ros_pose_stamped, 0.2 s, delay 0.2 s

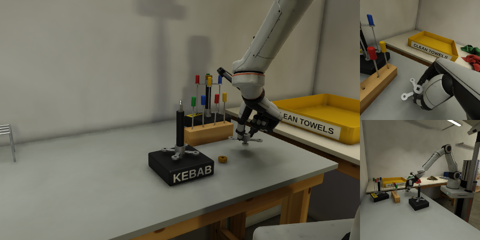R 693 8 69, 33 15 -93, 44 -90 1, 15, tips 21 40 176, 22 89 178, 9 64 89, -14 60 79, -31 59 72. Camera -236 371 417, 95 -13 -30, -14 -99 1
pose: {position: {x: 0.6930, y: 0.0079, z: 0.0693}, orientation: {x: -0.957, y: -0.224, z: -0.180, w: 0.038}}
gripper: {position: 0.0145}
thumb: {thumb_x: 0.0214, thumb_y: 0.0403, thumb_z: 0.1763}
index: {index_x: 0.0217, index_y: 0.0887, index_z: 0.1781}
middle: {middle_x: 0.0091, middle_y: 0.0637, middle_z: 0.0893}
ring: {ring_x: -0.0142, ring_y: 0.0604, ring_z: 0.0794}
little: {little_x: -0.0312, little_y: 0.0594, little_z: 0.0720}

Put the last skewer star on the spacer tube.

pose: {position: {x: 0.6605, y: 0.0627, z: 0.1505}, orientation: {x: -0.960, y: -0.213, z: -0.176, w: 0.039}}
gripper: {position: 0.0004}
thumb: {thumb_x: 0.0220, thumb_y: 0.0495, thumb_z: 0.1742}
index: {index_x: 0.0230, index_y: 0.0801, index_z: 0.1757}
middle: {middle_x: 0.0090, middle_y: 0.0636, middle_z: 0.0894}
ring: {ring_x: -0.0143, ring_y: 0.0601, ring_z: 0.0794}
little: {little_x: -0.0303, little_y: 0.0591, little_z: 0.0726}
